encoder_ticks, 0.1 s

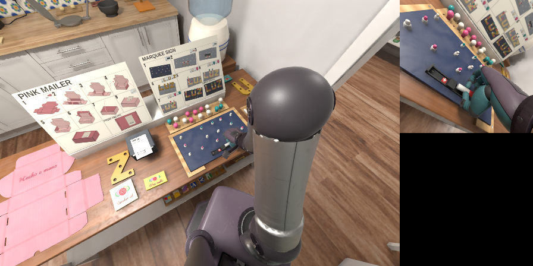R joints -50 31 -28 134 -48 -30 24, 383 199 34, 12 -9 -99, 57 82 0, 3, tips 17 34 106, 18 58 108, 7 45 63, -11 42 56, -22 42 51. Torso joints 689. Base. Camera 2 185 719, 46 23 -86, 44 -90 0
1477,2397,1735,3578,1499,1707,2323,3,17,34,106,18,58,108,7,45,63,-11,42,56,-22,42,51,689,0,0,2048

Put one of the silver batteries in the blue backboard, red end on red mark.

1475,2413,1734,3579,1516,1690,2312,0,18,41,103,20,50,104,7,45,63,-11,43,56,-22,42,51,689,0,0,2048
